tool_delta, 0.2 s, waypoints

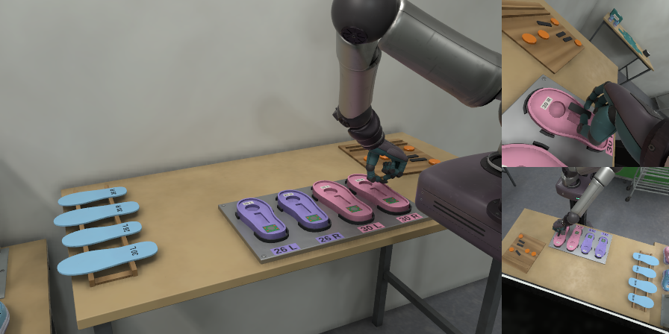R 329 506 1068, 0 100 1, 92 0 38, 4, tips 18 32 107, 19 59 109, 6 44 65, -10 42 58, -22 41 52. Base. Camera 555, 0 40 92, 100 1 0

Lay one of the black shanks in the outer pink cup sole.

R484489514500499499496t500503497i501495497m500500500r500499501l500500500 B500500500
